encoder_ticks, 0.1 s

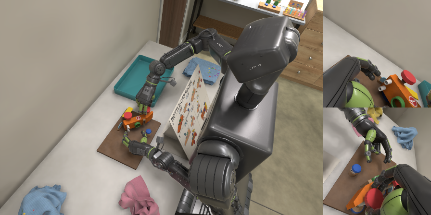R joints 71 56 -97 110 97 -43 -42, 383 -147 121, -1 0 -100, 8 100 0, 37, tips 15 20 125, 24 71 125, 6 73 126, -10 40 66, -22 39 60. L joints -28 -7 -21 110 -26 -11 87, 378 -5 85, 55 -75 -36, -81 -59 -1, 62, tips 14 -9 124, 24 -85 125, 6 -85 125, -10 -40 66, -22 -39 59. Torso joints 475. Base. Camera 132 454 963, 17 -60 -78, -91 -40 11
2859,2689,947,3297,3154,1564,1567,37,15,20,125,24,71,125,6,73,126,-10,40,66,-22,39,60,1725,1973,1812,3295,1757,1919,3039,62,14,-9,124,24,-85,125,6,-85,125,-10,-40,66,-22,-39,59,475,0,0,2048

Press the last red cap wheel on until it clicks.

2859,2689,947,3297,3153,1564,1567,21,16,36,122,23,66,124,6,66,124,-10,40,64,-21,39,58,1725,1973,1812,3295,1757,1920,3039,62,15,-8,124,24,-86,125,6,-85,125,-10,-40,65,-21,-39,59,475,0,0,2048
